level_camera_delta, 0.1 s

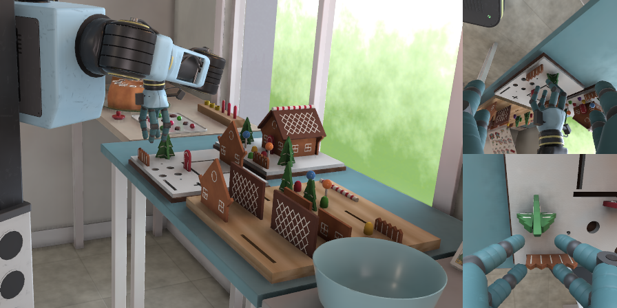R -191 441 1605, 3 100 -2, 47 -3 -88, 30, tips 19 -23 131, 19 23 131, -19 23 131, -19 -23 131. L -388 296 1638, 51 85 -14, 30 -2 95, 112, tips 19 66 131, 19 -66 131, -19 -66 131, -19 66 131. Base. Camera 1352, 2 29 96, 100 -6 0

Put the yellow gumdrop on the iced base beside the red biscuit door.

R519449483500502500501t500500500i500500500m500500500r500500500 L500500500500500500500 B500500500
